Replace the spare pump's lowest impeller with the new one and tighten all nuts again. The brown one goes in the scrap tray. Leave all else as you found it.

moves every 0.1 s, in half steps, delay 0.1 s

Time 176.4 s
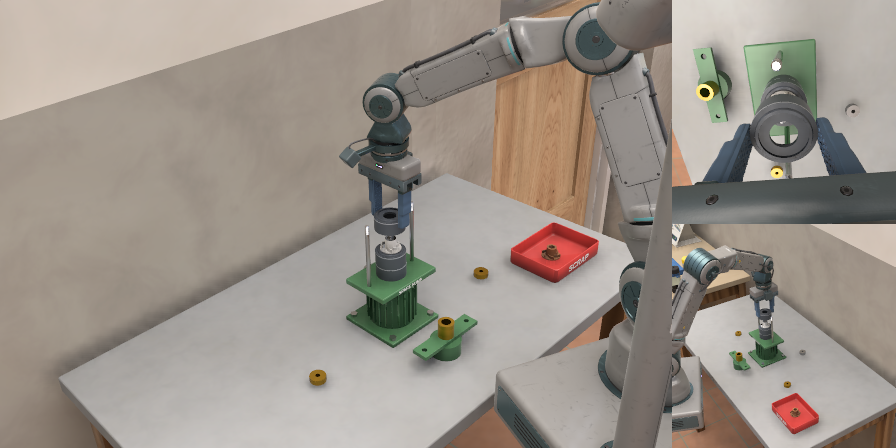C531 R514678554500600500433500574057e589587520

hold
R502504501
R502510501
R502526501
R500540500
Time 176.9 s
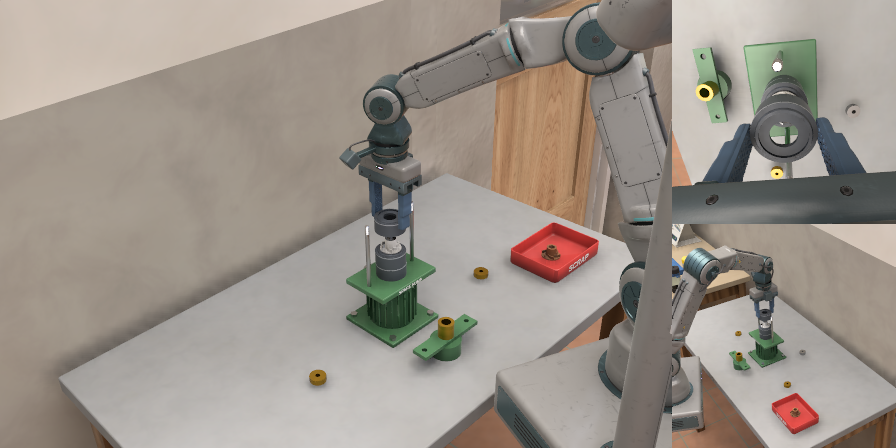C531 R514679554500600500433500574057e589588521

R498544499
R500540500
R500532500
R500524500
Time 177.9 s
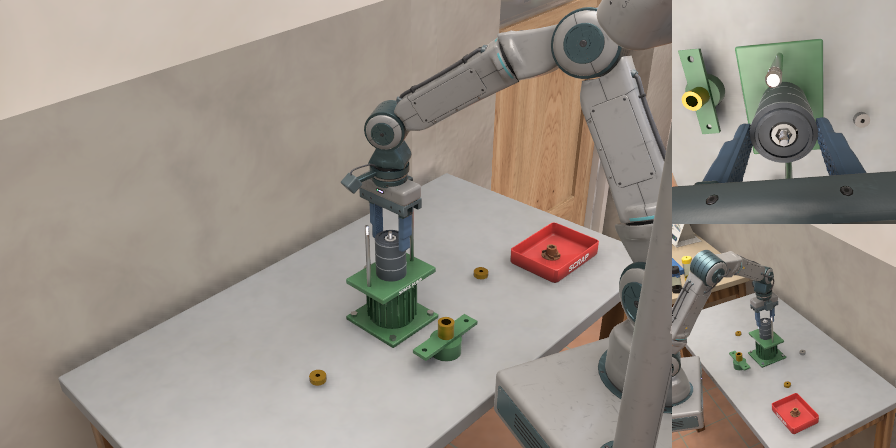C531 R514690554500600500433500574057e586590525

hold
hold
hold
R500496500
R500474500500498500500
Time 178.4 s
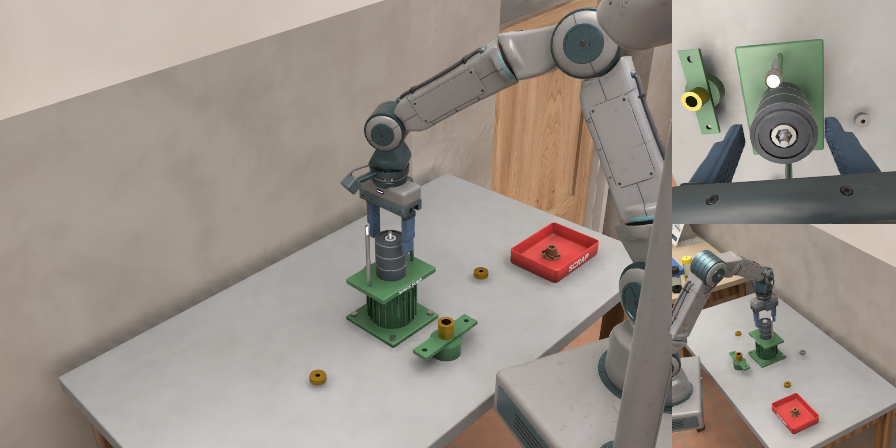C531 R514690554500600500433500574072e586590525

R499446502500492500470
R500416506500480500500
R498400514500468500500
R493406538500462500500
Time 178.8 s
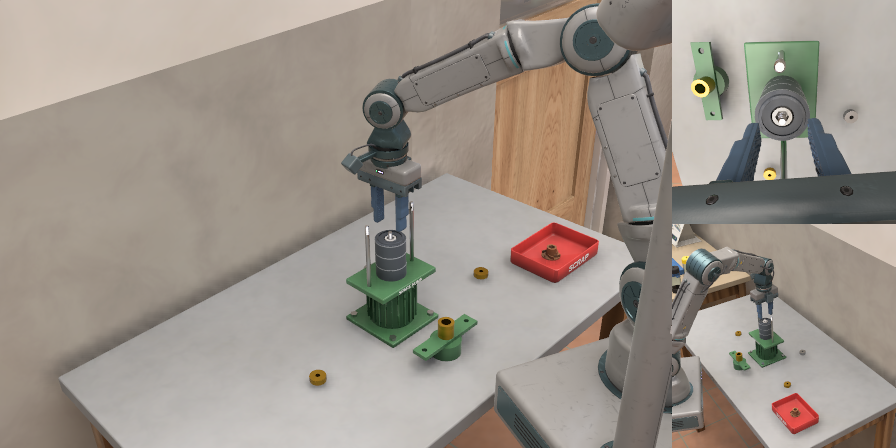C531 R514678555500600500426500567042e588588522

R486430561500460500500
R480484582500460500500
R478532587500460500500
R480570582500460500500
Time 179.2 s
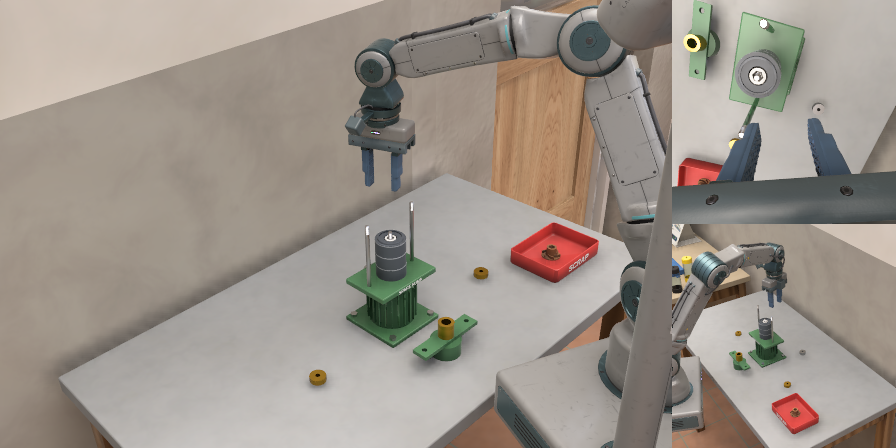C531 R511668567500600500410500544042e588591527

R483584572500462500500
R484592562502462501500
R485596556502460501500
R488602548500460500500
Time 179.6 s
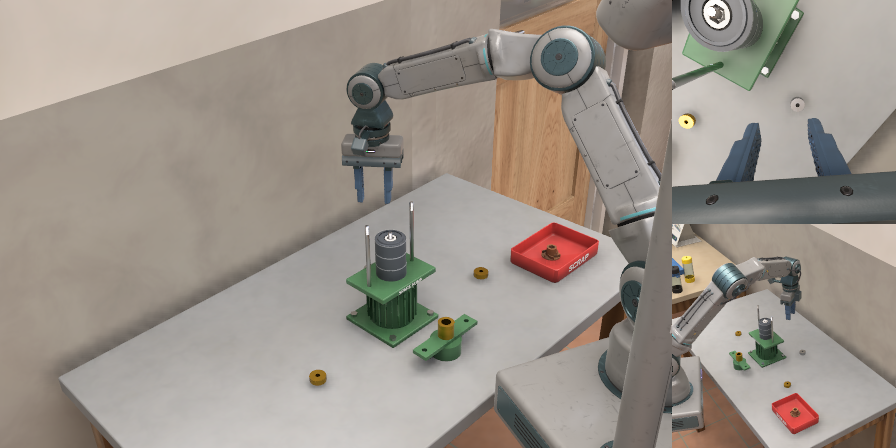C531 R507685582500600500401500517042e583603541

R489604543500462500500
R491606537501462502500
R493604531501462502500
R497598524502464501500
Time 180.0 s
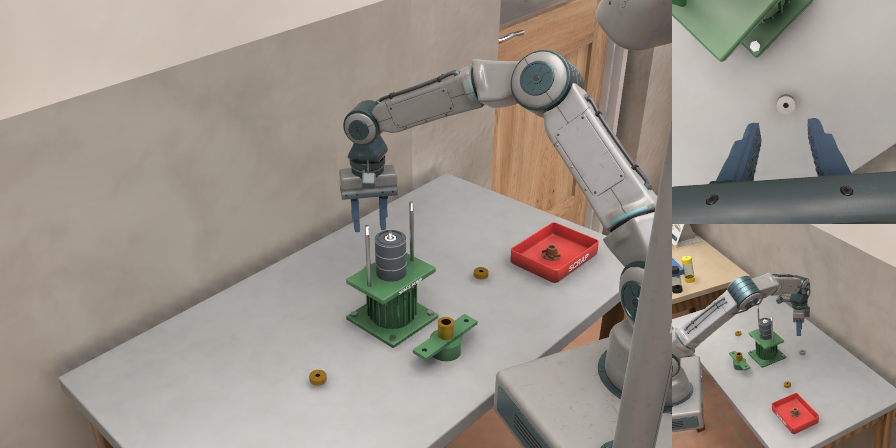C531 R505707590500600500401500489042e579616551

R497586516500468500500
R498566508500476500500
R499548504502484501500
R498526499502490501500
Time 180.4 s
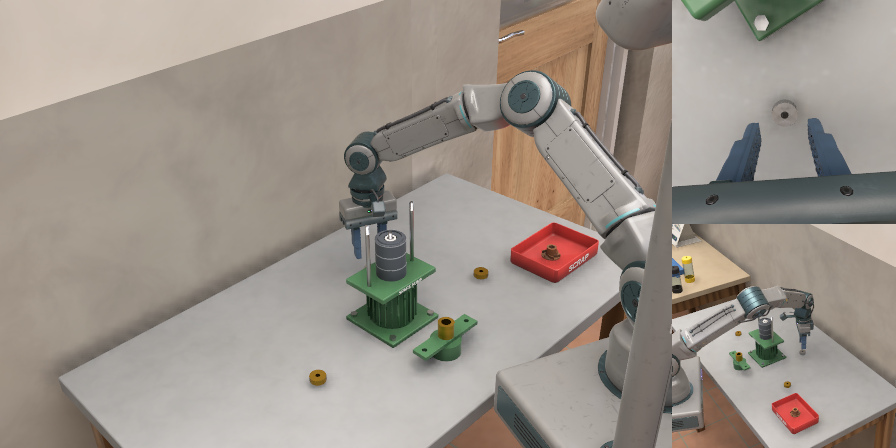C531 R505723593500600500405500469042e576627558

hold
hold
hold
hold
R502516501
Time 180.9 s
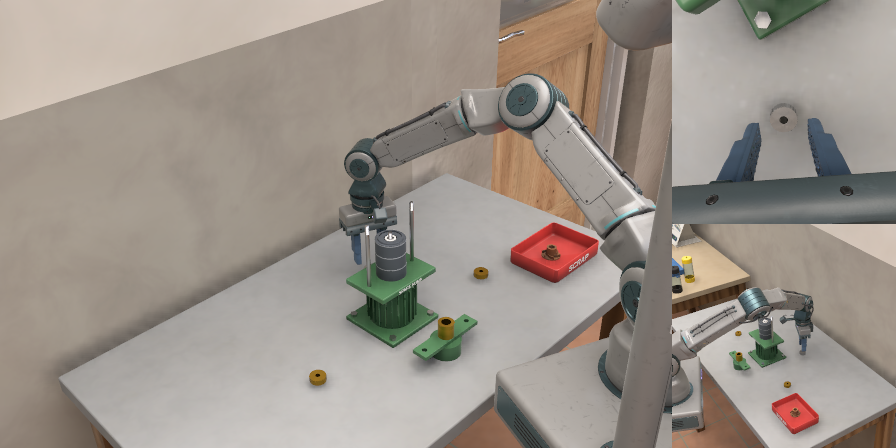C531 R505725593500600500406500466042e575628558

R502534501
R500538500e498524512
R500528500
R500514500
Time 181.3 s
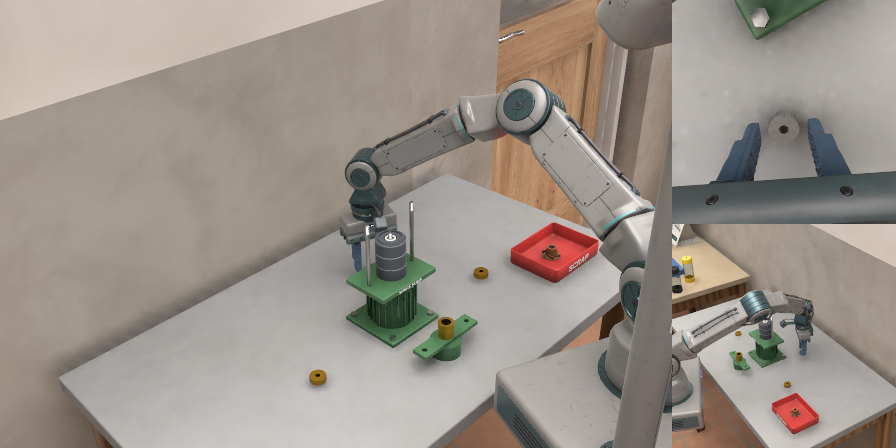C531 R505731593500600500406500466042e575631560

hold
hold
R502500501500500500460
R502500501500500500460
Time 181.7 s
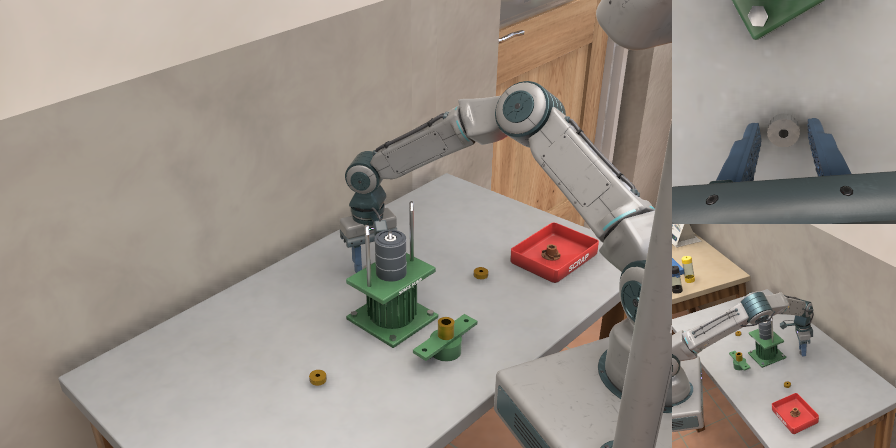C531 R505732593500600500406500466042e575633560

R500500500500500500470
hold
R500494500
R500472500
R501442498
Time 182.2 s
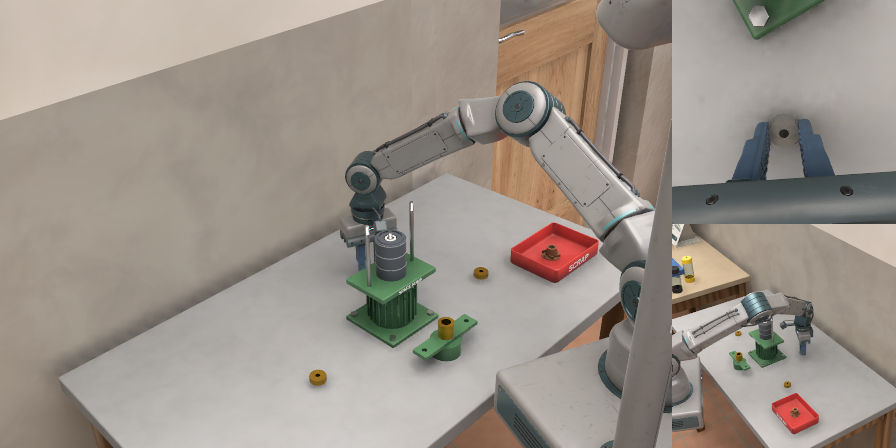C531 R505732593500600500406500466025e575632560

R503410490
R506392481
R507386471
R510390461
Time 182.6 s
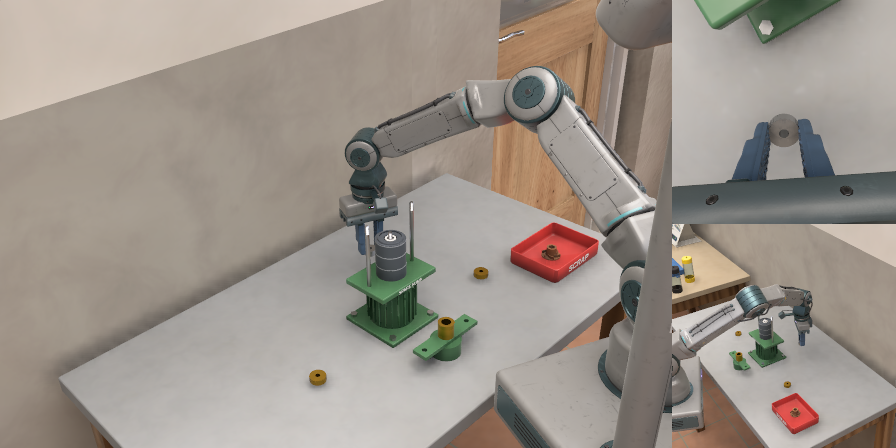C531 R505716592500600500406500466025e578623556

R512394452
R515396444
R516402434
R517410428
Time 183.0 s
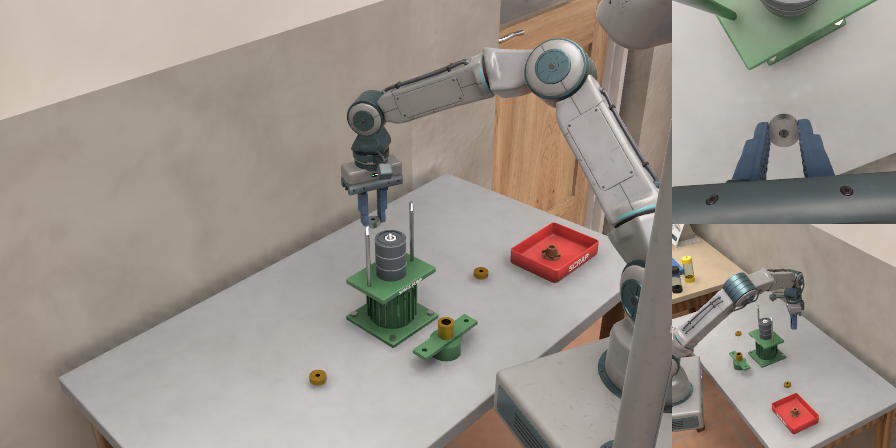C531 R507694582500600501406500466025e584609548

R520418418
R522428413
R522458413
R520488420
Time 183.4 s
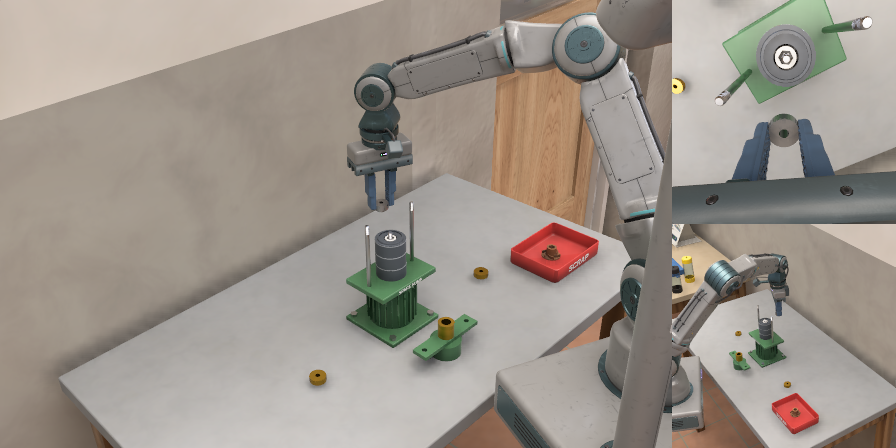C531 R511677566500600501406500466025e590596535

R512518447
R506530475
R502526492
R501510498
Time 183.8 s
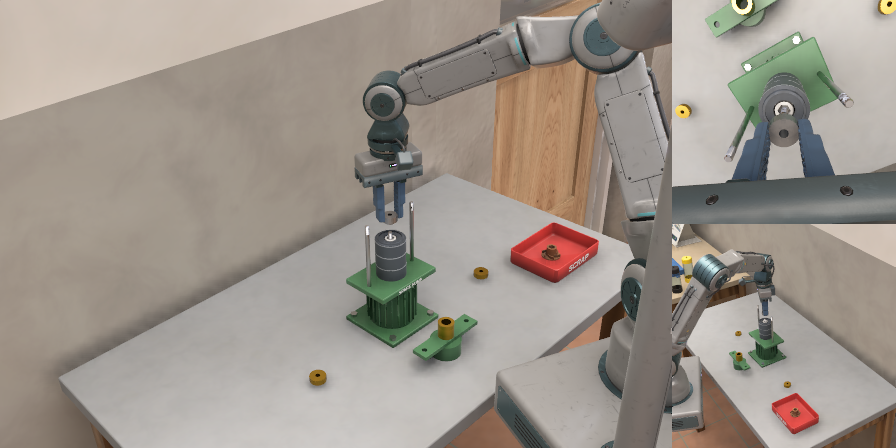C531 R514678554500600500406500466025e593591529

hold
hold
R500504500
R500508500
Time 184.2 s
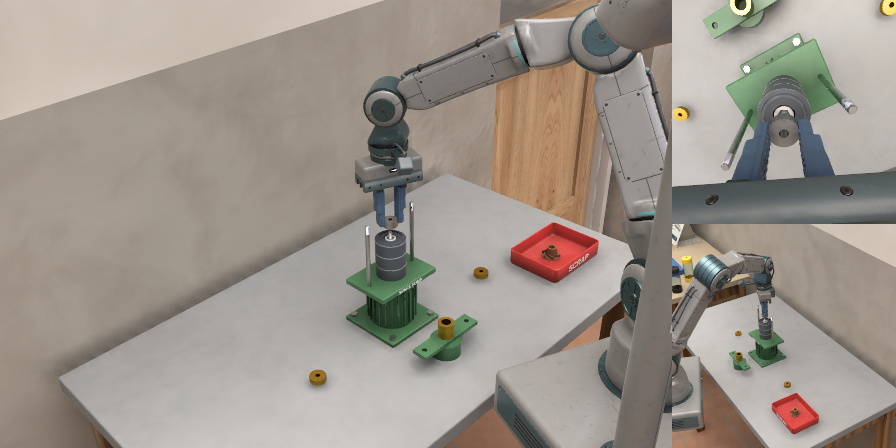C531 R514679554500600500406500466025e593591529

R500516500
R500524500
R500524500
R500518500
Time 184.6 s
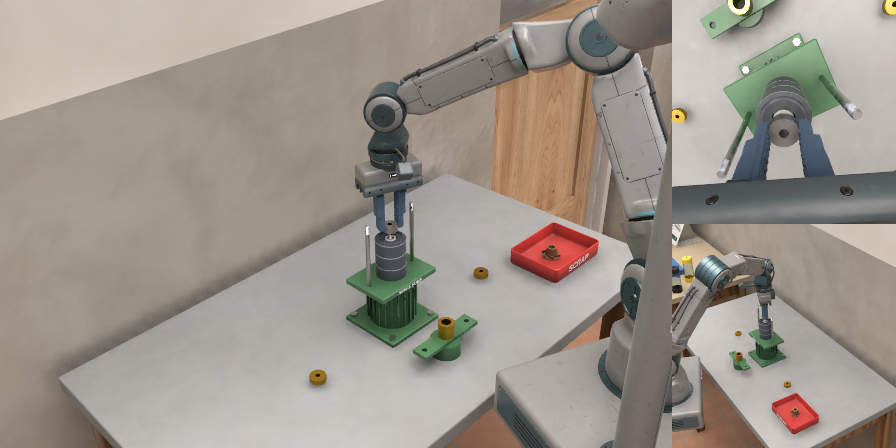C531 R514682554500600500406500466025e592592531

hold
R500506500
hold
hold
R500506500500546500500
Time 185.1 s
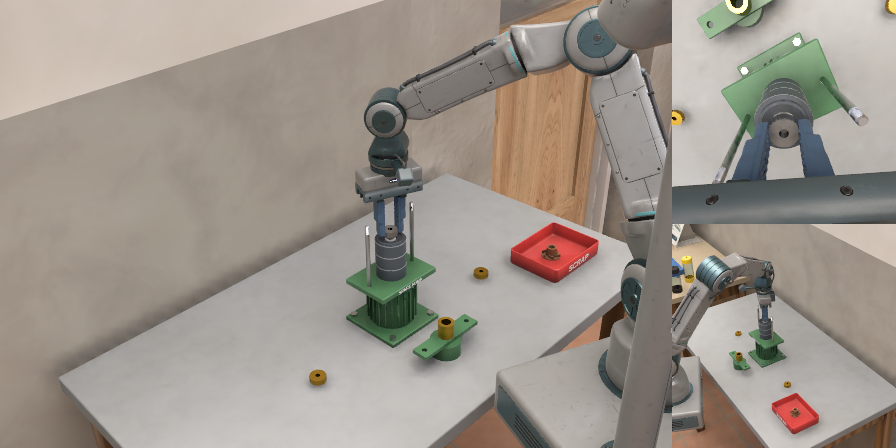C531 R514684554500600500406500466025e592592531

R500506500500594500500
R500506500500618500500
R500506500500620500500
R500506500500620500500
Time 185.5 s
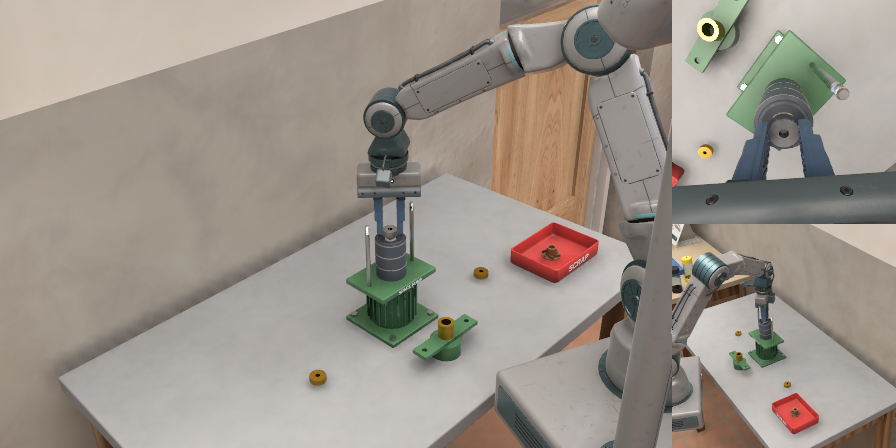C531 R514684554500600500401500517025e589590527

R500506500500620500500
R500506500500622500500
R500506500500622500500
R500506500500620500500
